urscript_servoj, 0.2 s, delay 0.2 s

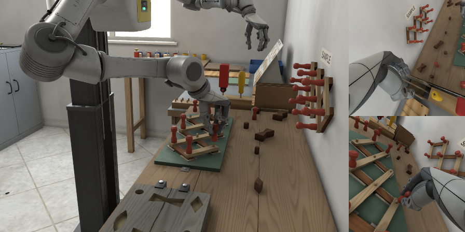R joints -13 60 -28 131 37 -42 0, 405 -308 918, 8 0 -100, 70 71 6, 5, tips 17 39 134, 26 59 135, 7 61 135, -11 47 61. L joints 39 73 -47 128 64 -54 19, 562 248 1108, 0 0 -100, -71 71 0, 46, tips 13 -20 134, 26 -82 135, 6 -81 135, -11 -43 71. Torso joints 894. Camera 413 -1218 1275, -14 94 -33, 99 14 0
servoj([-0.2197, 1.0463, -0.4903, 2.2803, 0.6499, -0.7384, 0.0069]) # right
rq_move(243) # right
set_thumb([0.017, 0.039, 0.134]) # right
set_index([0.026, 0.059, 0.135]) # right
set_middle([0.007, 0.061, 0.135]) # right
set_ring([-0.011, 0.047, 0.061]) # right
servoj([0.6780, 1.2661, -0.8195, 2.2389, 1.1253, -0.9359, 0.3346]) # left
rq_move(143) # left
set_thumb([0.013, -0.020, 0.134]) # left
set_index([0.026, -0.082, 0.135]) # left
set_middle([0.006, -0.081, 0.135]) # left
set_ring([-0.011, -0.043, 0.071]) # left
set_torso([0.894])

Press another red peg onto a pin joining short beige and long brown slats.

servoj([-0.2197, 1.0534, -0.4920, 2.2701, 0.6721, -0.7210, -0.0015]) # right
rq_move(255) # right
set_thumb([0.016, 0.047, 0.132]) # right
set_index([0.026, 0.058, 0.135]) # right
set_middle([0.007, 0.057, 0.133]) # right
set_ring([-0.011, 0.046, 0.062]) # right
set_ring([-0.011, -0.044, 0.071]) # left
